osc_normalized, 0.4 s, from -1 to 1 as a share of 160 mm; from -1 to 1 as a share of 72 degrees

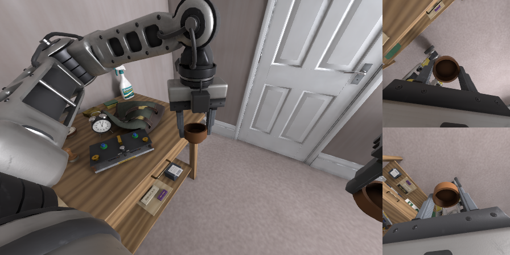R 344 -165 1100, 0 0 -100, -34 -94 0, 57. L 345 165 1105, 0 0 -100, 64 -77 -1, 56. Base. Head 30 38. Camera 115 43 1316, 68 39 -62, 50 -87 0

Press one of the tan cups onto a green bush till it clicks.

[0.000, 0.000, 0.000, 0.000, 0.000, 0.000, 0.15, 0.000, 0.000, 0.000, 0.000, 0.000, 0.000, 0.15, 0.035, 0.000, 0.054, 0.000, 0.000]
